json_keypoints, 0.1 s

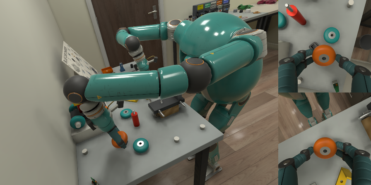R 347 -69 62, -26 11 -96, 41 91 0, 52, tips 0 -35 145, 12 35 147, -12 35 146. L 624 230 80, -22 -3 -97, -17 99 1, 52, tips 0 34 145, 12 -35 147, -12 -35 147. Base. Camera 635 615 489, -24 -80 -54, -91 38 -16
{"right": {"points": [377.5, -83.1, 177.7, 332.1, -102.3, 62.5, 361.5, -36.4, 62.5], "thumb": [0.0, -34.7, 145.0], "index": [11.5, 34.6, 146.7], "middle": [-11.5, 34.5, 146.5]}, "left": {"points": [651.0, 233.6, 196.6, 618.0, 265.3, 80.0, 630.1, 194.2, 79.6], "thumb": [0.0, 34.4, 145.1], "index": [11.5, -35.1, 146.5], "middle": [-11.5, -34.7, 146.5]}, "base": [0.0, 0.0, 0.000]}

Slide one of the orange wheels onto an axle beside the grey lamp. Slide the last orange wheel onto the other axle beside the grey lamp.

{"right": {"points": [383.3, -87.8, 178.0, 328.6, -88.3, 67.4, 358.2, -39.0, 67.5], "thumb": [0.0, -16.9, 141.0], "index": [11.5, 20.1, 144.3], "middle": [-11.5, 20.9, 144.3]}, "left": {"points": [635.2, 242.4, 197.8, 589.3, 259.4, 84.5, 605.5, 204.3, 84.3], "thumb": [0.0, 16.1, 140.7], "index": [11.5, -20.2, 143.6], "middle": [-11.5, -19.8, 143.6]}}
